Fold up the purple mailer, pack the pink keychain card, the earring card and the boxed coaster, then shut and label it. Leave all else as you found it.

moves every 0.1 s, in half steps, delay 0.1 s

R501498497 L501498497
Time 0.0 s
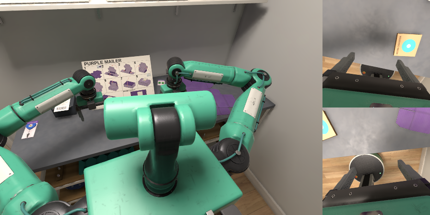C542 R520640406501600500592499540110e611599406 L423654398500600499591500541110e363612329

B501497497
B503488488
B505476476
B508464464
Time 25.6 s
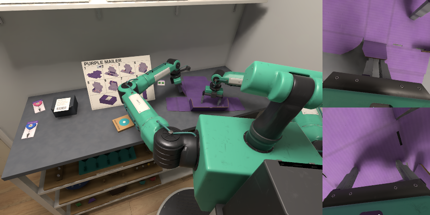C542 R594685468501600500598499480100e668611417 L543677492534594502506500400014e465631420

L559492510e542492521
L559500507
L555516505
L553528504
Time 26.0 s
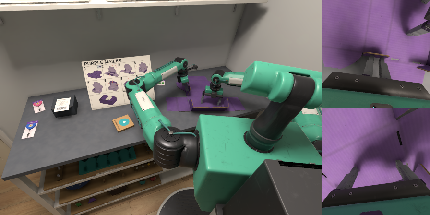C542 R594685468501600500598499480100e668611417 L556677494534594502506500400014e476630425

L540534503
L528532503
L518526503
L508520502
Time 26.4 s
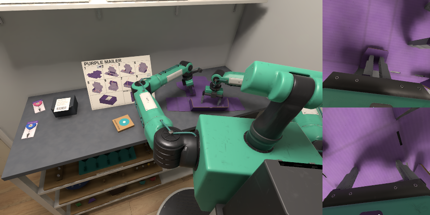C542 R594685468501600500598499480100e668611417 L563683494534594502506500400014e480632426

hold
hold
hold
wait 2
L499504503
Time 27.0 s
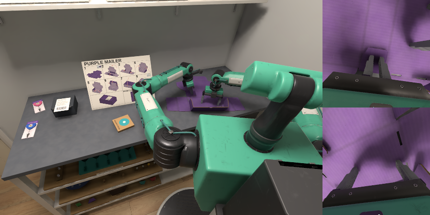C542 R594685468501600500598499480100e668611417 L564684494534594502506500400014e481634426

hold
hold
hold
L498488497495500508520
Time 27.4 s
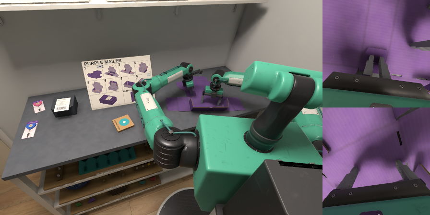C542 R594685468501600500598499480100e668611417 L564684494534594502506500400014e482634426

L496476493492500517540
L495470492491502523539
L491474494489502524540
L488478496485502524526e549464516
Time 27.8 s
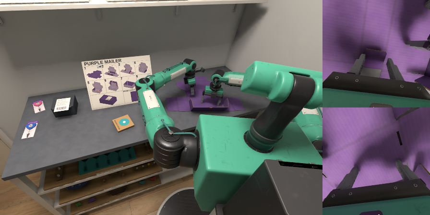C542 R594685468501600500598499480100e668611417 L562679493520598496506495400078e487628429

L485480495482502524530
L478484495479502523500
L471490495480502520500
L460494497487502513500
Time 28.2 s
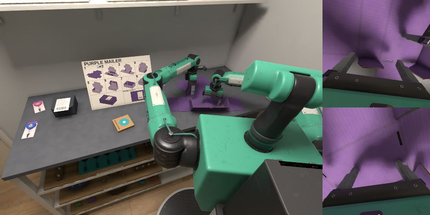C542 R594685468501600500598499480100e668611417 L558675492504598482506481402108e497622431

L455498496
L467502490498500501500
L489500483
L502486477
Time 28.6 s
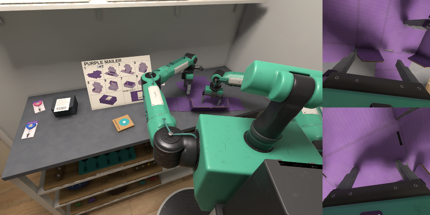C542 R594685468501600500598499480100e668611417 L552675489501598479506479402109e492622430

L501472476
L503468467e479482497
L503470460
L503476453
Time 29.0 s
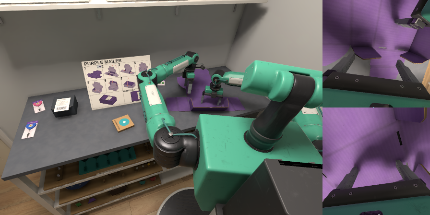C542 R594685468501600500598499480100e668610417 L552668485501598481506481402110e488619429

L505484449
L504492447
L503498446
L503504446
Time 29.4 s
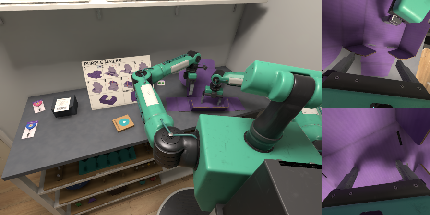C542 R594685468501600500598499480100e668611417 L553664474501598481506481402109e480618427

L504512450e481506493
L504516455e484506494
L503520460e485510495
L501526476502502499500e488512496
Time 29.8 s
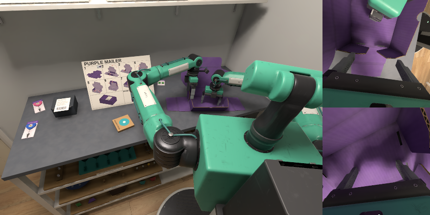C542 R594685468501600500598499480100e668611417 L553665465501598481506481402108e476618426

L498530489509504499494
L499530498513502501500
L499530506511502502482
L499528510508502502500
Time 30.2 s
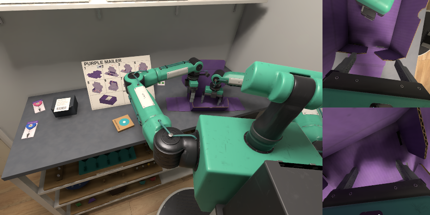C542 R594685468501600501598499480100e668611417 L553668463501600492504492400088e473619424

L498530511507502500483
L498532511507502500500
R496530498 L498528508508502502489
R498494497498496501500 L498528508507502503500
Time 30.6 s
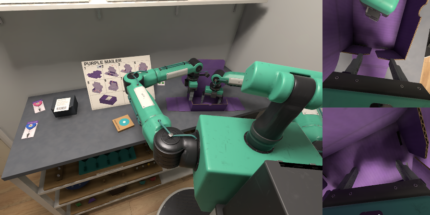C542 R594685468501600500598499480100e668611417 L553669465501600497503497400060e472619424

R500452496499492503500 L499524506504500502497
R501410497501492502500 L498524504501500502500
R506392498501492502492
R522402500500490500500 L497522499
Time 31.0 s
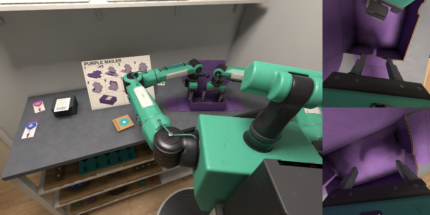C542 R594673468500600500599500485100e669606416 L553669466501600501503501400054e471619423

R542420502500490500473
R567454504500490500500
R591484508500490500480
R603502512498490501500e564504471
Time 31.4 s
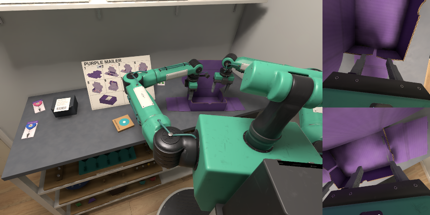C542 R605659468500600501600500493061e676599412 L553669466501600501503501400054e471619423

R605506511499492498480
R604506509499492498500
R601506509500490500481
R602506511500490500500
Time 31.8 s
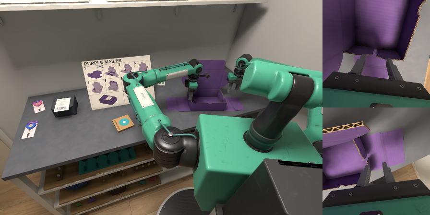C542 R627660470500600500600500499022e690600405 L553669466501600501503501400054e471619423

R600510512499492498486
R591524513499494498500
R578542514502494499500e527518483
R562558515502496499500
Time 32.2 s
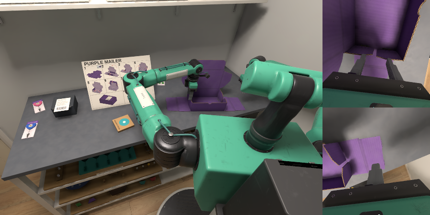C542 R648664472500600500600500505000e701604398 L553669466500600501503501400054e471619423

R546568516
R534574516
R527570516
R518550510
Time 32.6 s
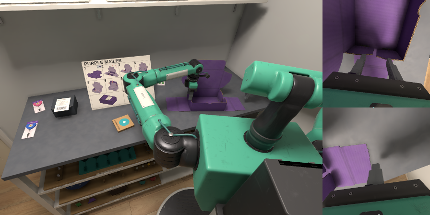C542 R657678475500600500600500507000e704610396 L553669466500600501503501400054e471619423

R505530504
R500516500 L497522499498500501500
R497516499
R499516498
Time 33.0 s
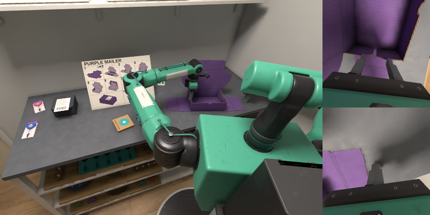C542 R659685476500600500600500507000e704614397 L553669466500600501503501400054e471619423

R500516500
R500510500
hold
hold
R493504497500496500500 L498526501
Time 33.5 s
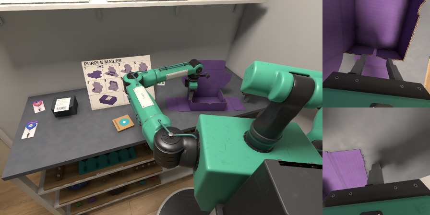C542 R659686476500600500600500507000e704615397 L553669466501600501503501400054e471619423

R486500493500494500500 L498530501
R480500491500492500500 L497534499
R478500492500492500500 L497536499
R479500497
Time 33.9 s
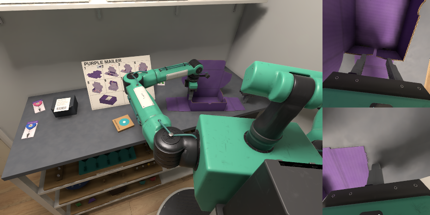C542 R656686475500600500599500512000e703614397 L553670467501600502503502400053e471619423

R480500499501498502500 L497536499497500502494
R488498500513500501500
R496496500527500502500 L497536499
R496496500534500504500e538494463
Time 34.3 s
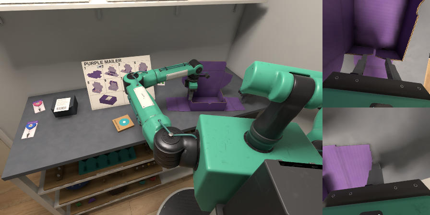C542 R654686475500600507599499512000e704614397 L553670466501600500502500400048e471619423

R496494500535500506500 L498534504501500502500
R494494499534504504500
R494494499530508507500
R493494497522514512500
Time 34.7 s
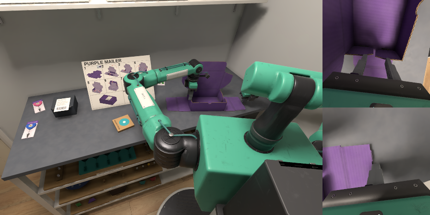C542 R654685475499595532600498510000e712614389 L553670466501600498501498400047e472620424

R493494497514516517500
R492490498505504523500
R493482500502492525500
R491476501501486528500
